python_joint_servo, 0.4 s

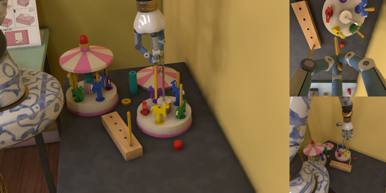R joints 30 23 35 105 -19 53 40, 512 -17 273, 7 -4 -100, 90 -43 8, 0, tips 0 -6 145, 9 3 147, -9 3 147. Torso joints 571. Base. Camera 339 -945 759, 12 83 -55, 98 -18 -4
arm.servo_j([0.518, 0.396, 0.619, 1.834, -0.334, 0.933, 0.700])
arm.gripper.move(0.000)
arm.move_thumb(0.000, -0.006, 0.145)
arm.move_index(0.009, 0.003, 0.147)
arm.move_middle(-0.009, 0.003, 0.147)
torso.move(0.571)
base.move(0.000, 0.000, 0.000)

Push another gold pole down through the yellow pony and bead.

arm.servo_j([0.491, 0.439, 0.598, 1.835, -0.365, 0.895, 0.721])
arm.move_thumb(0.000, -0.002, 0.143)
arm.move_index(-0.003, 0.000, 0.141)
arm.move_middle(0.001, -0.001, 0.140)
